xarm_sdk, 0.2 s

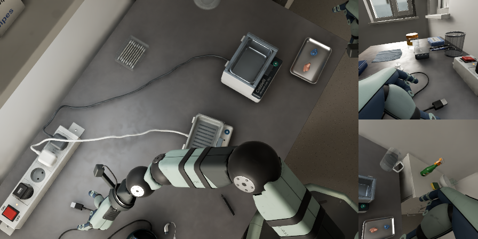R 559 60 292, 0 0 -100, 100 0 0, 61, tips 13 -11 103, 13 89 104, 5 37 62, -8 33 56. L 322 717 55, 31 58 -75, 88 -48 -1, 50, tips 13 2 104, 13 -84 105, 5 -36 63, -8 -34 56. Camera 258 506 1037, 24 -7 -97, -23 -97 1
right.set_servo_cartesian([559.0, 60.0, 291.8, -179.9, 0.1, 90.1])
right.set_gripper_position(641)
right.move_thumb(12.7, -10.6, 103.2)
right.move_index(13.1, 88.9, 103.9)
right.move_middle(5.2, 36.6, 62.2)
right.move_ring(-8.4, 33.4, 56.2)
left.set_servo_cartesian([321.6, 717.4, 55.0, -179.6, -41.3, 61.0])
left.set_gripper_position(523)
left.move_thumb(12.6, 2.0, 104.3)
left.move_index(12.7, -84.0, 105.1)
left.move_middle(4.8, -36.4, 62.7)
left.move_ring(-8.4, -33.9, 55.6)

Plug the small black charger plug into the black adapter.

right.set_servo_cartesian([559.0, 60.1, 291.7, -179.9, 0.1, 90.0])
right.set_gripper_position(640)
right.move_thumb(12.5, -10.3, 103.3)
right.move_index(13.1, 89.0, 104.1)
right.move_middle(5.3, 36.4, 62.4)
right.move_ring(-8.4, 33.4, 56.0)
left.set_servo_cartesian([323.2, 720.9, 46.5, -179.6, -41.3, 61.3])
left.set_gripper_position(370)
left.move_thumb(12.6, -9.3, 104.3)
left.move_index(12.7, -73.4, 105.0)
left.move_middle(4.7, -36.4, 62.6)
left.move_ring(-8.4, -33.8, 54.9)
